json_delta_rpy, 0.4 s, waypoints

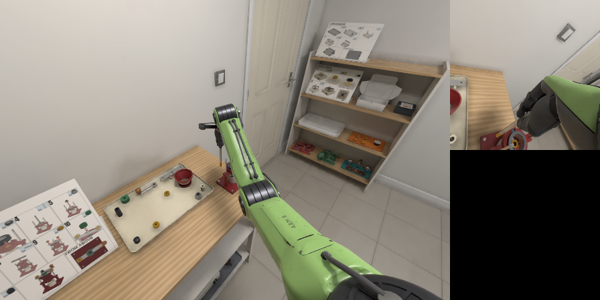R 719 -323 1113, 2 -3 -100, 93 -36 3, 0, tips 16 39 124, 23 53 125, 6 54 125, -10 43 56. Base. Camera 128 -40 1581, 71 -36 -61, -46 -89 0

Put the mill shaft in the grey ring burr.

{"arm": {"position": {"x": -10.2, "y": -62.2, "z": 6.0}, "rotation": {"roll": -0.4, "pitch": -1.2, "yaw": -7.7}, "thumb": {"thumb_x": 0.3, "thumb_y": 9.5, "thumb_z": -3.3}, "index": {"index_x": -0.8, "index_y": -4.3, "index_z": -1.1}, "middle": {"middle_x": 0.0, "middle_y": -5.5, "middle_z": -3.1}, "ring": {"ring_x": 0.0, "ring_y": -0.8, "ring_z": 0.5}}}
